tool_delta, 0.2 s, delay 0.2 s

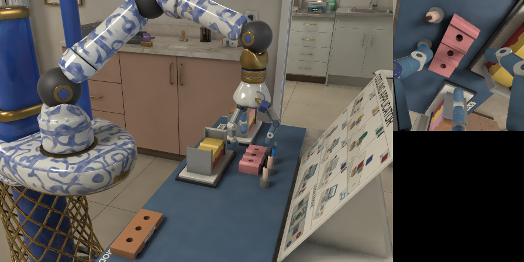R 135 387 831, 0 100 0, -93 -1 36, 82, tips 0 -49 147, 43 24 147, -42 24 146. Base. Camera 473, 0 41 91, 100 0 0

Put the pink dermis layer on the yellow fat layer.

R499497518501500501501t500500500i500500500m500500500 B500500500
